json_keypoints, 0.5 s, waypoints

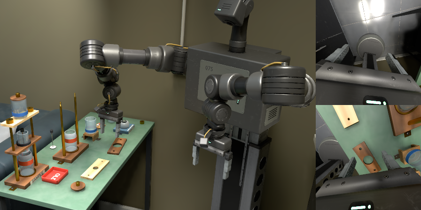R 258 -518 95, 11 2 -99, 25 -97 0, 76. L 364 130 234, 0 0 -100, 0 -100 0, 110. Base. Camera 1233 664 853, -69 -62 -37, -68 73 3
{"right": {"points": [245.8, -520.8, 213.9, 246.3, -471.3, 94.5, 270.6, -564.4, 94.8]}, "left": {"points": [364.5, 130.1, 353.9, 364.6, 65.0, 234.0, 364.4, 195.0, 233.9]}, "base": [0.0, 0.0, 0.000]}

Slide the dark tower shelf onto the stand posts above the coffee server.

{"right": {"points": [224.7, -507.4, 164.2, 198.7, -466.9, 44.3, 250.8, -547.7, 44.2]}, "left": {"points": [364.5, 129.7, 354.0, 364.6, 64.7, 234.0, 364.4, 194.7, 234.0]}}
